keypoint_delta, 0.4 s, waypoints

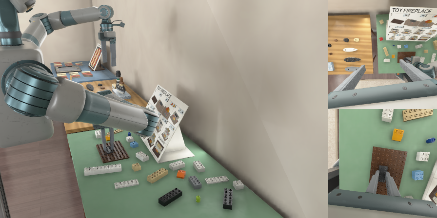R -279 646 1238, 0 100 0, 92 0 39, 24. L -300 269 1513, 0 100 0, 50 0 -86, 128. Base. Camera 675, 0 34 94, 100 0 0

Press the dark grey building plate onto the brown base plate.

R500501497522501510477501491 L500500500500500500500500500
